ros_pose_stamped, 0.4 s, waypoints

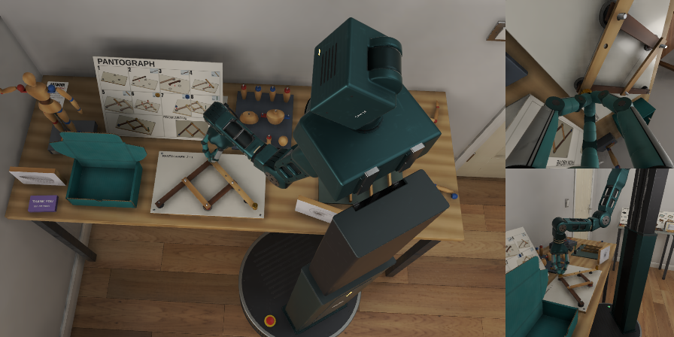R 435 153 862, -2 45 -89, -6 89 45, 0, tips 0 -5 150, 8 4 153, -8 5 153. Base. Camera -245 355 2328, 36 -19 -92, -48 -88 0
pose: {position: {x: 0.4347, y: 0.1529, z: 0.8618}, orientation: {x: 0.033, y: -0.973, z: -0.230, w: 0.002}}
gripper: {position: 0.0000}
thumb: {thumb_x: 0.0000, thumb_y: -0.0049, thumb_z: 0.1499}
index: {index_x: 0.0078, index_y: 0.0045, index_z: 0.1535}
middle: {middle_x: -0.0081, middle_y: 0.0047, middle_z: 0.1526}
base: {forward: 0.0000, left: 0.0000, turn_left: 0.000}

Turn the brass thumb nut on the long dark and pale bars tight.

pose: {position: {x: 0.4334, y: 0.1542, z: 0.8564}, orientation: {x: -0.407, y: -0.885, z: -0.206, w: -0.096}}
thumb: {thumb_x: 0.0000, thumb_y: 0.0011, thumb_z: 0.1479}
index: {index_x: -0.0054, index_y: -0.0036, index_z: 0.1451}
middle: {middle_x: 0.0051, middle_y: -0.0024, middle_z: 0.1455}
